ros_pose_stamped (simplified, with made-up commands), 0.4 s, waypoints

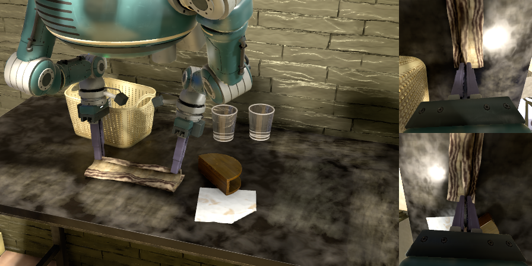R 196 65 40, -22 9 -97, 90 40 -17, 4. L 109 256 41, -7 -13 -99, -90 -41 12, 4. Camera -572 -690 682, 67 59 -45, 67 -74 1
right_pose: {position: {x: 0.1961, y: 0.0651, z: 0.0401}, orientation: {x: -0.547, y: -0.828, z: 0.024, w: 0.119}}
right_gripper: {position: 0.0042}
left_pose: {position: {x: 0.1092, y: 0.2562, z: 0.0408}, orientation: {x: 0.840, y: -0.538, z: 0.004, w: 0.074}}
left_gripper: {position: 0.0043}

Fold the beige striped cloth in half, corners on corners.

right_pose: {position: {x: 0.1980, y: 0.0604, z: 0.0399}, orientation: {x: -0.548, y: -0.828, z: 0.024, w: 0.118}}
right_gripper: {position: 0.0049}
left_pose: {position: {x: 0.1131, y: 0.2525, z: 0.0408}, orientation: {x: 0.840, y: -0.538, z: 0.003, w: 0.074}}
left_gripper: {position: 0.0053}
